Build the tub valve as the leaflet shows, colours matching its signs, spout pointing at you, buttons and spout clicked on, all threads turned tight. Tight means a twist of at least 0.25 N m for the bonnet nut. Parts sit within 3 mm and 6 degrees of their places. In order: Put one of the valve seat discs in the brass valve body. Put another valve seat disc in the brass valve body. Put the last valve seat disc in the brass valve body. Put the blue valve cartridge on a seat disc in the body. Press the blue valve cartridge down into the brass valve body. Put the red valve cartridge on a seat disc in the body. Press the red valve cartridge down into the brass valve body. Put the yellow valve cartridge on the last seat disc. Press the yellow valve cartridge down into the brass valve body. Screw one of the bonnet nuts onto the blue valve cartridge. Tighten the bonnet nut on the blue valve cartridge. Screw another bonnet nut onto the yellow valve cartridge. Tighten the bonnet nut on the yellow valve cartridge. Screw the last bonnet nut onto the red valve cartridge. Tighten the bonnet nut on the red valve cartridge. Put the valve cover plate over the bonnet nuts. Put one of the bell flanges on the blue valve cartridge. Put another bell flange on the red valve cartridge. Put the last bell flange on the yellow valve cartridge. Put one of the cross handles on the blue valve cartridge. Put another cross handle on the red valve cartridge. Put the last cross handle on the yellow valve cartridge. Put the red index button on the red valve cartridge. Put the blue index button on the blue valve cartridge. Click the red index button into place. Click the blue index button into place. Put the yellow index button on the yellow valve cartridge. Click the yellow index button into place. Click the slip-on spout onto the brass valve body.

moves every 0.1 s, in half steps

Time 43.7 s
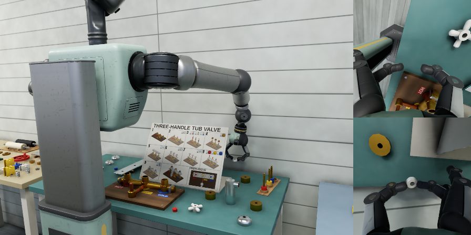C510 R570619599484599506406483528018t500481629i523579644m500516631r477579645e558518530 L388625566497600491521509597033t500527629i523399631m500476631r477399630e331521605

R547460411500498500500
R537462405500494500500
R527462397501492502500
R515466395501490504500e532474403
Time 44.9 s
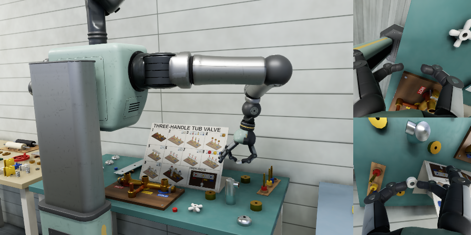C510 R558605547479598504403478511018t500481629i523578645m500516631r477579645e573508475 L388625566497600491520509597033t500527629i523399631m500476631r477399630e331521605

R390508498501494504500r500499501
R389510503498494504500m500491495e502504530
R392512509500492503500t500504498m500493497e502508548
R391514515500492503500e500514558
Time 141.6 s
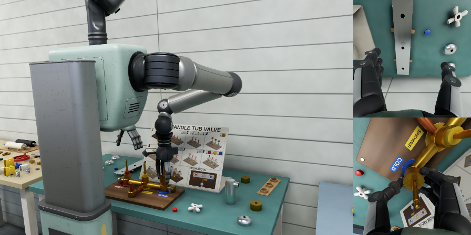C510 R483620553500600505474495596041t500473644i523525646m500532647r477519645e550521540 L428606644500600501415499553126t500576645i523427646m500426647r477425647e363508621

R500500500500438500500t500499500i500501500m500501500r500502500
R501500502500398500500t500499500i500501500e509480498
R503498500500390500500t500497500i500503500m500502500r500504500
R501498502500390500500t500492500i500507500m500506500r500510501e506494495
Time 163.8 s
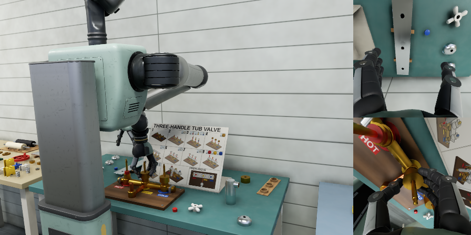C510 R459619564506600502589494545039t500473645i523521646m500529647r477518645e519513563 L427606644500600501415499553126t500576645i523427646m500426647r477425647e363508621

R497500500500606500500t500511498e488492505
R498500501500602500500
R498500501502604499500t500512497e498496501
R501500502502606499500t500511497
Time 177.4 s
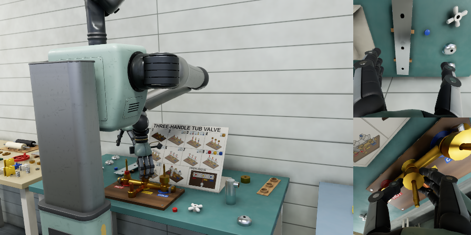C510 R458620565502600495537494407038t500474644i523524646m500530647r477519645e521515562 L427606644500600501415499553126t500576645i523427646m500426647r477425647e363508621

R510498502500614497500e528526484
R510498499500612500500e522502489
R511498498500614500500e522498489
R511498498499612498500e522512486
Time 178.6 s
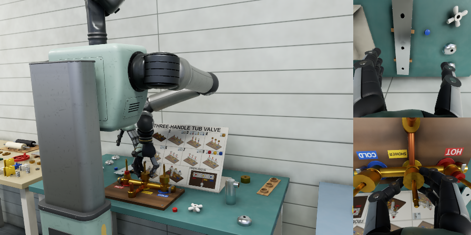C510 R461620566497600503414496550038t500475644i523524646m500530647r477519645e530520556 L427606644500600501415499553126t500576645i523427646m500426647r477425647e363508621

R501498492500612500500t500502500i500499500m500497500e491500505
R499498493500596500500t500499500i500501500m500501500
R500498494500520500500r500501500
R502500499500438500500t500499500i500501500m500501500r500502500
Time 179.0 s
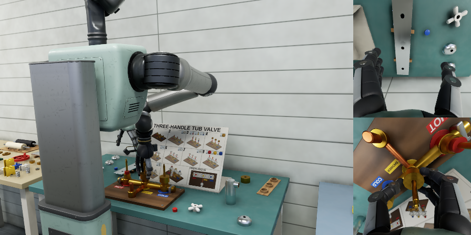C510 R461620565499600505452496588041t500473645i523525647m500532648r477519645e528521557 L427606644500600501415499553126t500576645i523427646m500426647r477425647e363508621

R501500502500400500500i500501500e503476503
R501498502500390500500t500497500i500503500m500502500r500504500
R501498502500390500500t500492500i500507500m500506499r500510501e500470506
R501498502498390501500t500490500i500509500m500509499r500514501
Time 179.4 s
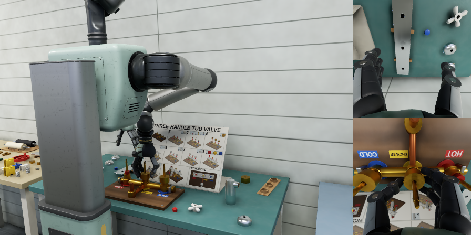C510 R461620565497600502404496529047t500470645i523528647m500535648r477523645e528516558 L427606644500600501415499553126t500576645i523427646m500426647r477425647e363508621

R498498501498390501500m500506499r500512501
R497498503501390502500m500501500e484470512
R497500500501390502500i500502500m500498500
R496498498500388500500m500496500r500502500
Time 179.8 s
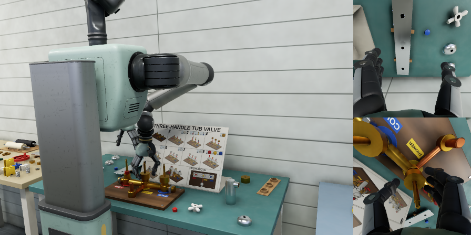C510 R460620566496600498413496450059t500463645i523535647m500539647r477535646e525510560 L427606644500600501415499553126t500576645i523427646m500426647r477425647e363509621

R496498498500388500500e468466518
R496498498500390500500
R497500497500390500500
R498500494500390500500
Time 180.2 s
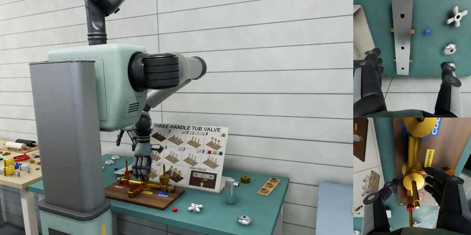C510 R459620566500600495478495403056t500463645i523535647m500537647r477536646e517503564 L427606644500600501415499553126t500576645i523427646m500426647r477425647e363508621

R498498494500390500500e461466513
R498498494498392501500e468480509
R498498494498392501500e478496506
R498500491500390500500e497510503
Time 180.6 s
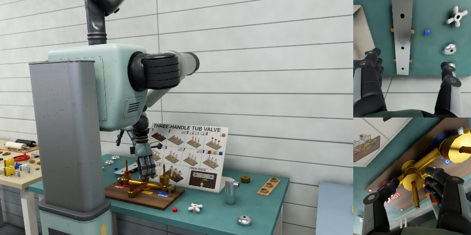C510 R459620565504600495557493418056t500463645i523535647m500537647r477536646e511499566 L427606644500600501415499553126t500576645i523427646m500426647r477425647e363508621

R501498492501392502500e496512501
R502498493500390500500e498508501
R502498496500390500500e496504501
R502500493500392500500t500501500i500498500m500498500r500499500e500506500
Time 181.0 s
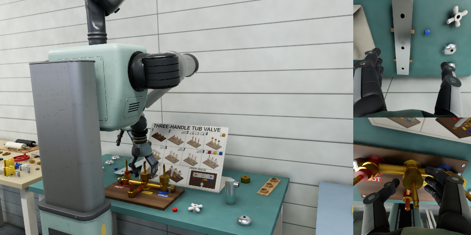C510 R459620565507600499599493485056t500463645i523535647m500537647r477536646e510500566 L427606644500600501415499553126t500576645i523427646m500426647r477425647e363508621

R503498495500390500500t500505500i500495500m500495500r500495500
R503498495498392501500t500508500i500491500m500491500r500492500e513502497
R505500496498390501500t500511500i500489500m500489500r500489500
R506500495501390502500t500512500i500489500m500492500r500488500
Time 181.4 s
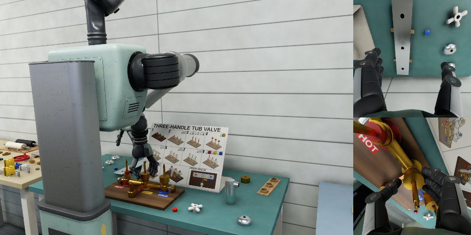C510 R460620564506600503578494562044t500469645i523528647m500531647r477529646e511500566 L427606644500600501415499553126t500576645i523427646m500426647r477425647e363508621

R505498496501390502500t500502500i500499500m500498499r500500499
R503498497500396500500t500513495i500496498m500492497r500497498
R500498497500436500500t500526488i500488495m500482494r500490496
R499498496500478500500t500534482i500482493m500476492r500484495
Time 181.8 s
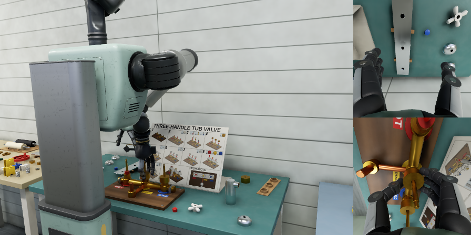C510 R461620564503600505521494598038t500475644i523524646m500531647r477522644e509495566 L427606644500600501415499553126t500576645i523427646m500426647r477425647e363508621

Rt500531484
R499496498t500534483i500478493m500470491r500489497
R499496498498508501500r500495499
R497496500498546501500r500497500
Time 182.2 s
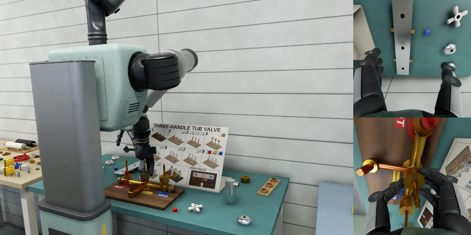C510 R461621564503600505521494598036t500477643i523524646m500531647r477510642e509495566 L427606644500600501415499553126t500576645i523427646m500426647r477425647e363508621

R496496498500586500500i500477492m500469490
R494496500500606500500
R496496501500610500500
R497496503500610500500
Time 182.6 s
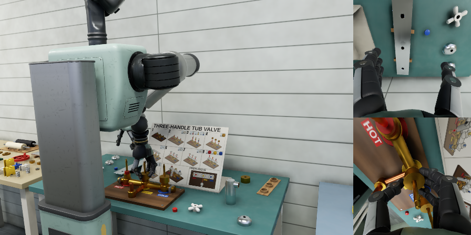C510 R459621564506600503579494561036t500477643i523523646m500531647r477510642e511501566 L427606644500600501415499553126t500576645i523427646m500426647r477425647e363508621

R498496504500612500500
R501496504502610499500
R501496504502610499500
R504496505500610500500
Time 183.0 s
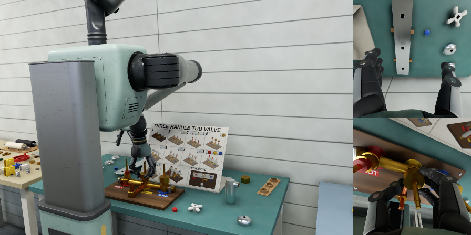C510 R458621564507600499599493485036t500477643i523523646m500530647r477510642e514508565 L427606644500600501415499553126t500576645i523427646m500426647r477425647e363508621

R504496505500612500500
R507496505502610499500e525522489
R508496503502608499500e526518488
R508496503502610499500
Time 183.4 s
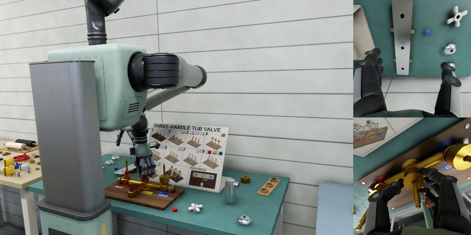C510 R458621565504600495556494417036t500476643i523523646m500530647r477510642e519514563 L427606644500600501415499553126t500576645i523427646m500426647r477425647e363508621

R510496502502610499500
R511496501502608499500
R511496498500608500500e522502489
R511496498500610500500e521496490
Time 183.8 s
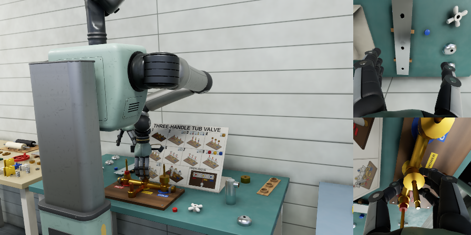C510 R459621566499600495479495402036t500476643i523523646m500530647r477510642e524518560 L427606644500600501415499553126t500576645i523427646m500426647r477425647e363508621

R512496495500610497500e521510487
R510496494500610497500e527522482
R510496494502610499500e521508487
R509496492500612500500e513500491
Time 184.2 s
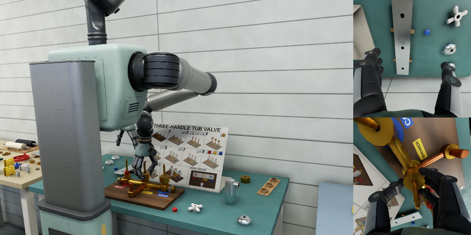C510 R460621567496600498415496448036t500477643i523523646m500530647r477511642e529520557 L427606644500600501415499553126t500576645i523427646m500426647r477425647e363508621

R508496491500610500500e511506491
R505496490499612498500e509510492
R503496492500612500500t500533484i500479493r500496498e502498499
R502498493502614499500
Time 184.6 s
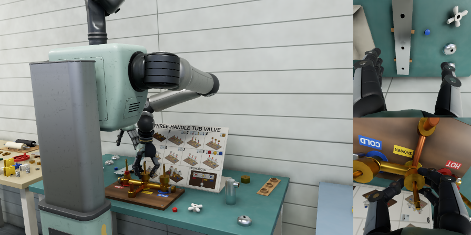C510 R461621565496600501403496524037t500477643i523519646m500531647r477516644e530521556 L428606644500600501415499553126t500576645i523427646m500426647r477425647e363508621

R503498497502608499500i500485494r500487495e496504501
R504498502500572500500i500489495r500482493
Ri500497498m500468489r500478491
Rt500532484i500501499r500476490
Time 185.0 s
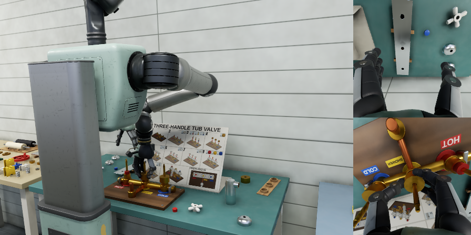C510 R460621564497600504425496566037t500477643i523510643m500531647r477523645e529522556 L427606644500600501415499553126t500576645i523427646m500426647r477425647e363508621

hold
Rt500525490i500501500m500476493r500481494
Rt500509498m500491499r500493499
Rt500499500m500500501r500500501
Rm500501500
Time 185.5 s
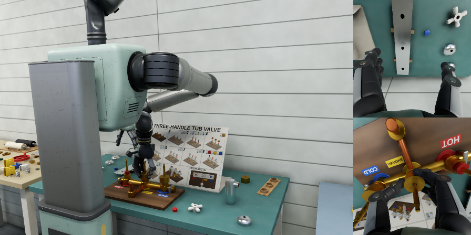C510 R460621564497600504425496566039t500475644i523510644m500532648r477524646e529522556 L427606644500600501415499553126t500576645i523427646m500426647r477425647e363508621

Ri500502500r500500499
Rt500500499m500500499r500500499
Rt500498499i500505500m500502499r500502499
Rt500492500i500514501m500506499r500507500
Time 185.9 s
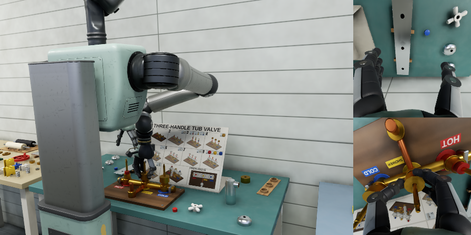C510 R460621564497600503426496567043t500473643i523511643m500534647r477527645e529522556 L427606644500600501415499553126t500576645i523427646m500426647r477425647e363508621

Rt500486501i500526502m500509499r500513500
Rt500489502i500532503m500507500r500511501
Ri500530500m500502500r500506501
Ri500511501m500499500r500501501
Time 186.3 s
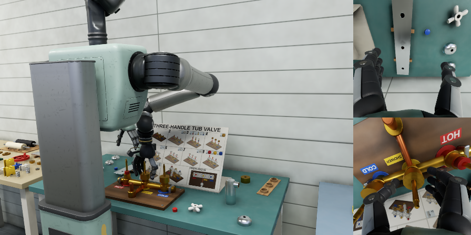C510 R461621565497600504427496568061t500462645i523543645m500541647r477538646e530522556 L428606645500600501415499553126t500576645i523427646m500426647r477425647e363508621

R500494494i500498500m500497500
R500478494i500493501m500497500e501476504
R500458497i500499501m500499500r500499500e498450510
R500436500i500498501m500497500e493418514
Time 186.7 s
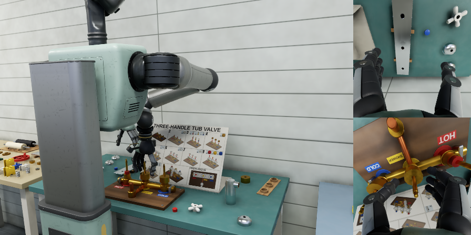C510 R461615565498600504427496568060t500462645i523540647m500539647r477537647e529516557 L427606644500600501415499553126t500576645i523427646m500426647r477425647e363508621

R500420497500496500500t500501500i500499500m500499500e498410510
R502412496500480500500t500505500i500497500m500498500r500498500e506418498
R506408495500462500500t500501500r500499500e518426487
R526410493500450500500t500499500i500498500e533428471
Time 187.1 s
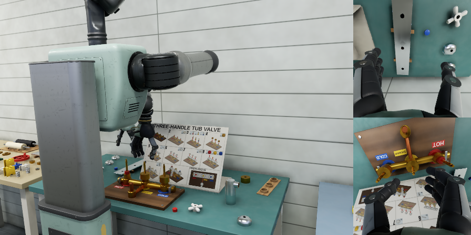C510 R462595565497600504415495552056t500464645i523538647m500537647r477536647e530498557 L427606644500600501415499553126t500576645i523427646m500426647r477425647e363508621

R549416492500446500500t500498500r500501500e547414454
R574438491500444500500e563420435
R594464490500446500500e571448423
R606484488500444500500
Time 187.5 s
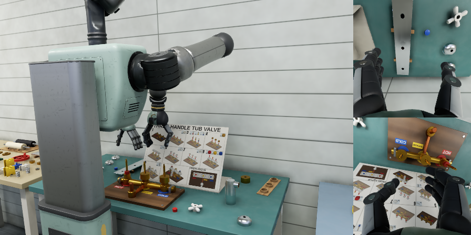C510 R479584563496600502401496514057t500462645i523537647m500537647r477537647e543482544 L427606644500600501415499553126t500576645i523427646m500426647r477425647e363508621

R609494488502444499500
R609498488502444499500
R607498489502444499500
R607498489500442497500e549500416
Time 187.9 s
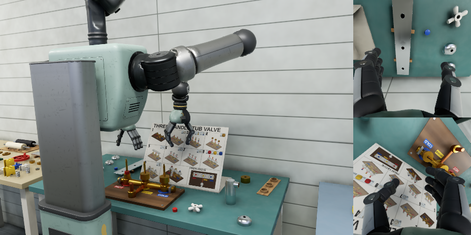C510 R502584561495600501404495472057t500462645i523537647m500537647r477537647e559482524 L428606644500600501415499553126t500576645i523427646m500426647r477425647e363508621

R606500488500442497500e537496420
R606498488500444497500
R609498488502444499500
R606498488502444499500
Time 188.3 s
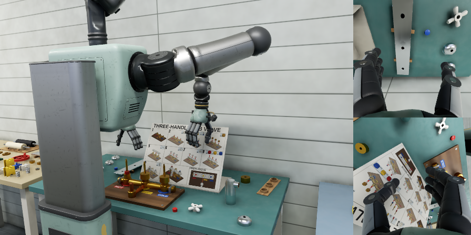C510 R526583559495600499423496436057t500462645i523537647m500537647r477537647e567483506 L428606644500600501415499553126t500576645i523427646m500426647r477425647e363508621

R606498488500442497500
R607498489500442497500
R604498492500444497500
R605498496500444497500
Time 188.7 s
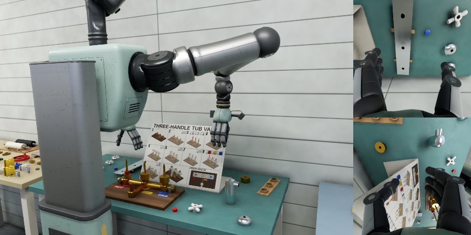C510 R549583557497600497457496410057t500462645i523537647m500537647r477537647e570485494 L428606644500600501415499553126t500576645i523427646m500426647r477425647e363508621

R603498509500442497500
R594498529500442497500
R583500553502444499500
R566508573502444499500e482488580
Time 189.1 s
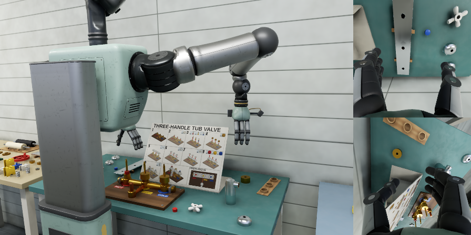C510 R569584566498600496497496400057t500462645i523537647m500537647r477537647e570485497 L428606644500600501415499553126t500576645i523427646m500426647r477425647e363508621

R552522582502442496500e479506592
R535550568502444496500e484536583
R521580545502444499500e491562563
R510598523503444497500e495570544
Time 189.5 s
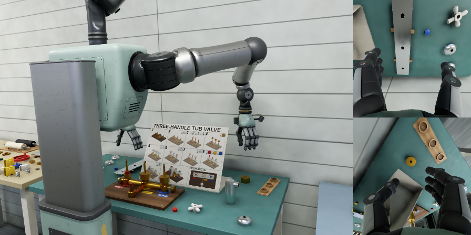C510 R577597579501600496538496408057t500462645i523537647m500537647r477537647e566491514 L428606644500600501415499553126t500576645i523427646m500426647r477425647e363508621

R502602506503446497500e500574524
R499596498502450499500e500564521
R497582497502456499500
R496564498502466499500
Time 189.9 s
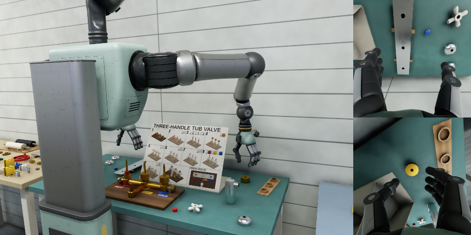C510 R577616580503600497568496427057t500462645i523537647m500537647r477537647e566503519 L428606644500600501415499553126t500576645i523427646m500426647r477425647e363508621

R496548498502476499500
R497522500502486499500
hold
R499498498
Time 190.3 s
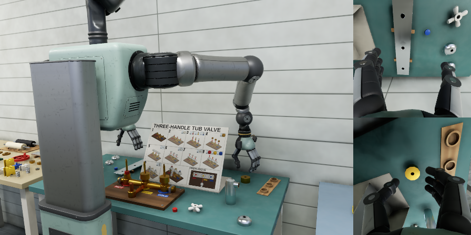C510 R577621580503600498574496433057t500462645i523537647m500537647r477537647e565506520 L428606644500600501415499553126t500576645i523427646m500426647r477425647e363508621

hold
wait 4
R496496498
hold
hold
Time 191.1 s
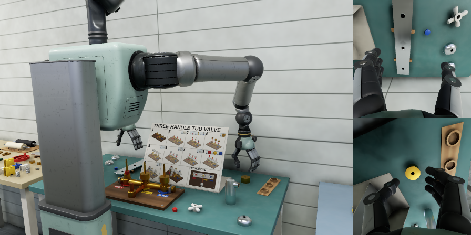C510 R577621580503600498574496433057t500462645i523537647m500537647r477537647e565506520 L428606644500600501415499553126t500576645i523427646m500426647r477425647e363508621

hold
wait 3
R496518495
R496538493
R496550493
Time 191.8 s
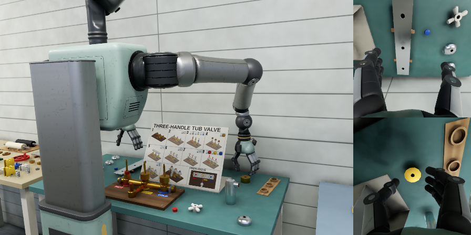C510 R576626579503600498574496433057t500462645i523537647m500537647r477537647e564509521 L428606644500600501415499553126t500576645i523427646m500426647r477425647e363508621

R499548496t500502500i500498500m500498500r500498500
R499538496t500505500i500495500m500495500r500495500
R497526497t500509500i500491500m500492500r500491500
Rt500511500i500489500m500489500r500489500
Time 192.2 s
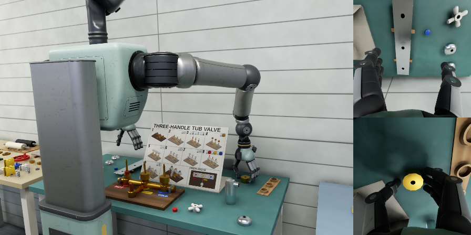C510 R576634579503600498574496433047t500467645i523531647m500531647r477531647e563514523 L428606644500600501415499553126t500576645i523427646m500426647r477425647e363508621

Rt500502500i500499500m500499500r500499500
Rt500505498i500498499m500497499r500498499
R499498498t500510497i500497499m500495499r500497499
Rt500515495i500492498m500491498r500492498
Rt500513497m500491498r500493499
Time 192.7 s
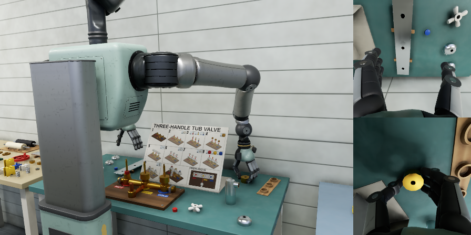C510 R576634579503600498574496433039t500473644i523525646m500530647r477525646e563514523 L428606644500600501415499553126t500576645i523427646m500426647r477425647e363508621

Ri500495499m500489498
Rt500511498i500496500m500486498r500497500
Rm500485497r500498500
Rt500511497r500498500
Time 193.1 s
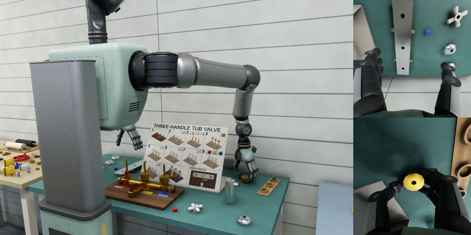C510 R576634579503600498574496433038t500475644i523522646m500531647r477520645e563514523 L428606644500600501415499553126t500576645i523427646m500426647r477425647e363508621

Rt500512497i500496499r500498500
Re498510501
R499492498
R500484497
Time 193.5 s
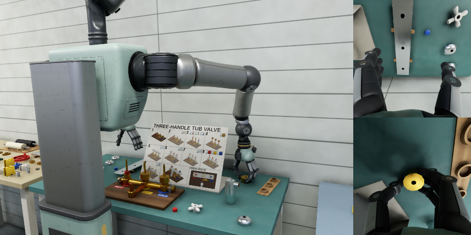C510 R576634579503600498574496433038t500475645i523522646m500531647r477519645e563515522 L428606644500600501415499553126t500576645i523427646m500426647r477425647e363508621

R500472500
R499466498
R497464497t500511497i500497499
R497464497t500510497r500500499
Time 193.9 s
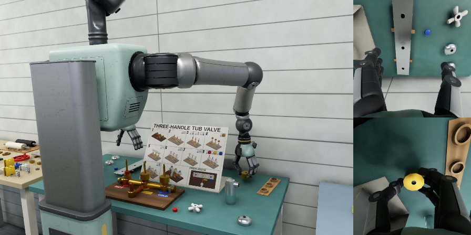C510 R576628579503600498574496433038t500475645i523522646m500531647r477519645e565511520 L428606644500600501415499553126t500576645i523427646m500426647r477425647e363508621

R497478500
Ri500498499m500486497
R499498498
Rt500512496i500497499m500485496r500499500
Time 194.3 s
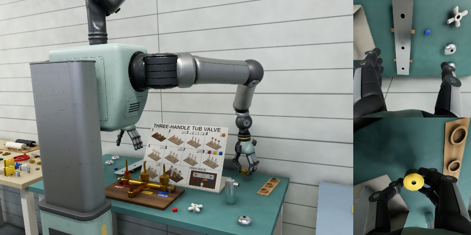C510 R576625579503600498574496433038t500475645i523522645m500531647r477520644e565510520 L428606644500600501415499553126t500576645i523427646m500426647r477425647e363508621

R499492498
R500476500
R501456502500498500500i500496499
R504434505500496500500
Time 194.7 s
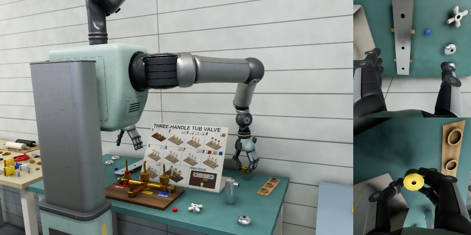C510 R577621580503600498574496433038t500475644i523522645m500531647r477519645e566507519 L428606644500600501415499553126t500576645i523427646m500426647r477425647e363508621

R505420506500496500500
R502408506500494500500
R501402504500494500500
R501396502500492500500
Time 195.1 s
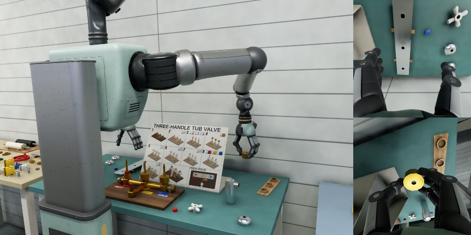C510 R578602581503600498577496436038t500475644i523522645m500531647r477519645e567497516 L428606644500600501415499553126t500576645i523427646m500426647r477425647e363508621

R499396496499490498500
R491398489499486498500
R481404484500482500500
R472414480500476500500e494448478
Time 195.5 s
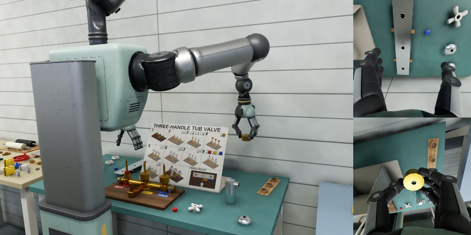C510 R576581579504600499583496445038t500475644i523522645m500531647r477519645e567487510 L428606644500600501415499553126t500576645i523427646m500426647r477425647e363508621

R463426476500472500500e493450480
R452436473500470500500e493456480
R442446473497466500500e490454479
R430458474497464500500e488460486
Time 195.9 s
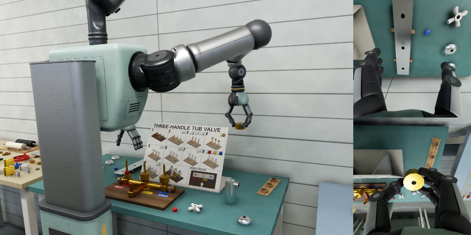C510 R567567574505600500594496465038t500475644i523522645m500531647r477519645e566476503 L428606644500600501415499553126t500576645i523427646m500426647r477425647e363508621

R419466477500462500500e492472488
R411478479500462500500e495482494
R405488482500464500500e492486509
R395500485498464501500e490488522
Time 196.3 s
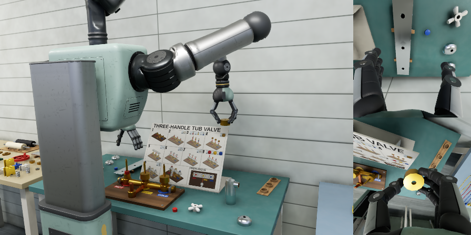C510 R548562570505600501600495493038t500475644i523522645m500531647r477519645e565471501 L428606644500600501415499553126t500576645i523427646m500426647r477425647e363508621

R390506489500464500500e485488534
R388514494500466500500e481492548
R390520498498468501500e479492558
R389526501500468503500e471496570
